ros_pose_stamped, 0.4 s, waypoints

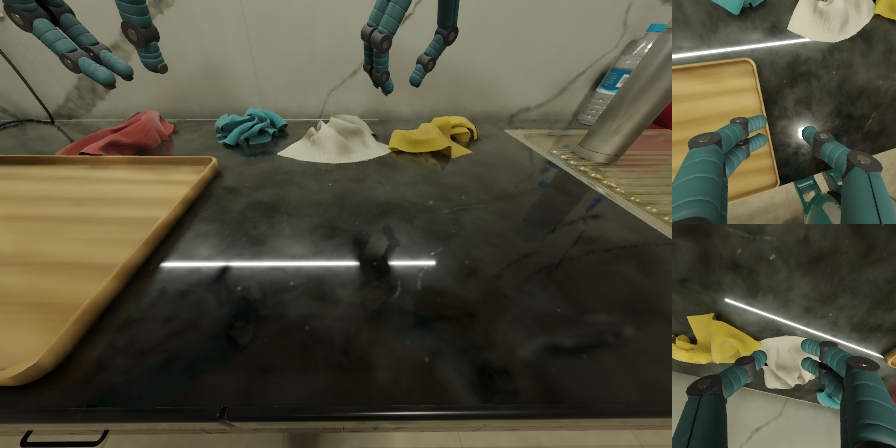R 546 -87 998, 20 8 -98, -42 91 -1, 37, tips 0 -28 145, 12 26 146, -12 27 147. L 451 196 1025, 11 -22 -97, -23 -96 19, 38, tips 0 28 145, 12 -27 146, -12 -27 146. Base. Head 0 42. Camera 192 0 1051, 74 0 -67, 0 -100 0
right_pose: {position: {x: 0.5463, y: -0.0872, z: 0.9976}, orientation: {x: -0.214, y: 0.971, z: 0.017, w: 0.107}}
right_gripper: {position: 0.0371}
right_thumb: {thumb_x: 0.0000, thumb_y: -0.0276, thumb_z: 0.1455}
right_index: {index_x: 0.0115, index_y: 0.0265, index_z: 0.1464}
right_middle: {middle_x: -0.0115, middle_y: 0.0268, middle_z: 0.1467}
left_pose: {position: {x: 0.4511, y: 0.1963, z: 1.0250}, orientation: {x: 0.987, y: -0.108, z: 0.064, w: 0.103}}
left_gripper: {position: 0.0377}
left_thumb: {thumb_x: 0.0000, thumb_y: 0.0282, thumb_z: 0.1455}
left_index: {index_x: 0.0115, index_y: -0.0266, index_z: 0.1464}
left_middle: {middle_x: -0.0115, middle_y: -0.0266, middle_z: 0.1464}
base: {forward: 0.0000, left: 0.0000, turn_left: 0.000}
head: {pan: -0.001, tilt: 0.734}

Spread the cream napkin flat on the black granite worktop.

right_pose: {position: {x: 0.5491, y: -0.0873, z: 0.9923}, orientation: {x: -0.216, y: 0.970, z: 0.018, w: 0.106}}
right_gripper: {position: 0.0372}
right_thumb: {thumb_x: 0.0000, thumb_y: -0.0279, thumb_z: 0.1456}
right_index: {index_x: 0.0115, index_y: 0.0268, index_z: 0.1465}
right_middle: {middle_x: -0.0115, middle_y: 0.0266, middle_z: 0.1466}
left_pose: {position: {x: 0.4864, y: 0.1480, z: 1.0270}, orientation: {x: 0.979, y: -0.180, z: 0.092, w: 0.018}}
left_gripper: {position: 0.0380}
left_thumb: {thumb_x: 0.0000, thumb_y: 0.0285, thumb_z: 0.1456}
left_index: {index_x: 0.0115, index_y: -0.0268, index_z: 0.1470}
left_middle: {middle_x: -0.0115, middle_y: -0.0268, middle_z: 0.1470}
base: {forward: 0.0000, left: 0.0001, turn_left: 0.000}
